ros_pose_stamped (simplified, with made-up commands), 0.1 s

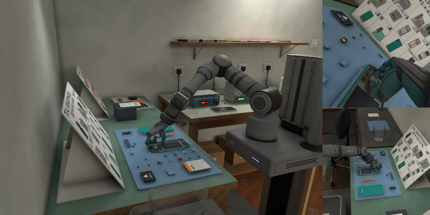R 533 -70 9, 0 0 -100, 100 -4 0, 6, tips 15 25 90, 15 50 91, 6 37 56. Base. Camera 804 749 452, -32 -90 -30, -94 33 1
pose: {position: {x: 0.5333, y: -0.0701, z: 0.0094}, orientation: {x: 0.722, y: 0.691, z: -0.001, w: 0.001}}
gripper: {position: 0.0061}
thumb: {thumb_x: 0.0152, thumb_y: 0.0246, thumb_z: 0.0904}
index: {index_x: 0.0154, index_y: 0.0502, index_z: 0.0915}
middle: {middle_x: 0.0056, middle_y: 0.0365, middle_z: 0.0558}
base: {forward: 0.0000, left: 0.0000, turn_left: 0.000}

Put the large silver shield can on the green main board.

pose: {position: {x: 0.5334, y: -0.0701, z: 0.0091}, orientation: {x: 0.722, y: 0.691, z: -0.001, w: 0.000}}
gripper: {position: 0.0091}
thumb: {thumb_x: 0.0152, thumb_y: 0.0236, thumb_z: 0.0904}
index: {index_x: 0.0153, index_y: 0.0528, index_z: 0.0917}
middle: {middle_x: 0.0056, middle_y: 0.0365, middle_z: 0.0557}
base: {forward: 0.0000, left: -0.0001, turn_left: 0.000}
